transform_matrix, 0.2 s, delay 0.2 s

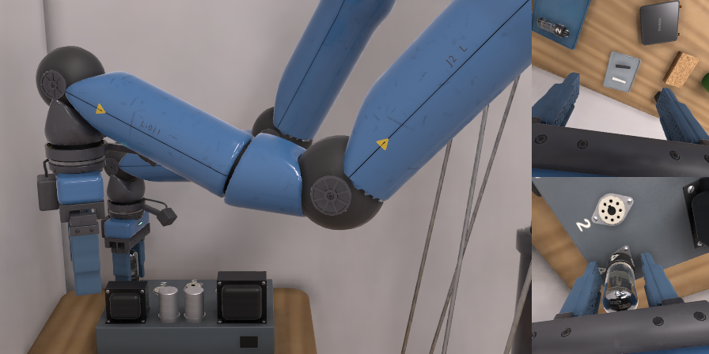R 428 -533 82, 0 0 -100, 51 86 0, 50. L 526 -79 296, 0 0 -100, 0 100 0, 94. Base. Camera 557 770 638, -28 -92 -27, -96 29 0
right matrix: -0.857 0.515 0.002 0.428 0.515 0.857 -0.002 -0.533 -0.003 0.000 -1.000 0.082; gripper: 0.050
left matrix: -1.000 0.000 0.000 0.526 0.000 1.000 0.000 -0.079 0.000 0.000 -1.000 0.296; gripper: 0.094
base: 0.000 0.000 0.000

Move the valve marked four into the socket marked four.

right matrix: -0.856 0.517 0.000 0.427 0.517 0.856 0.000 -0.533 0.000 0.000 -1.000 0.086
left matrix: -1.000 0.000 0.000 0.526 0.000 1.000 0.000 -0.079 0.000 0.000 -1.000 0.295
